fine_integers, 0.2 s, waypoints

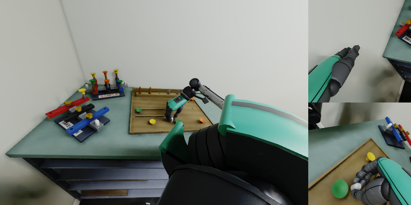R 235 -510 895, 0 1 -100, 52 85 0, 10, tips 15 35 125, 24 60 126, 6 59 126, -10 40 66, -21 39 59. L 392 126 1191, 0 1 -100, -100 0 0, 29, tips 55 -104 74, 27 -143 97, 4 -154 102, -17 -143 100, -39 -121 88. Base. Head -55 31. Camera 111 -74 1303, 41 -70 -58, -81 -57 11
23460,-51045,89498,-8514,-30185,-65,981,1526,3492,12524,2368,5997,12570,603,5949,12588,-979,4025,6578,-2112,3937,5921,39163,12553,119066,-22193,22118,83,2942,5529,-10405,7397,2693,-14342,9686,430,-15351,10189,-1706,-14275,10045,-3933,-12074,8808,0,0,0,-9608,5496

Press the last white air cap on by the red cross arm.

24205,-50534,91166,-8908,-30070,-67,0,1626,4791,12024,2268,5497,12370,603,5449,12288,-979,4025,6278,-2112,3937,5621,39164,12543,119066,-22193,22118,84,2948,5539,-10400,7399,2662,-14267,9751,432,-15266,10266,-1736,-14514,9713,-4032,-12291,8490,0,-4,0,-9605,5496
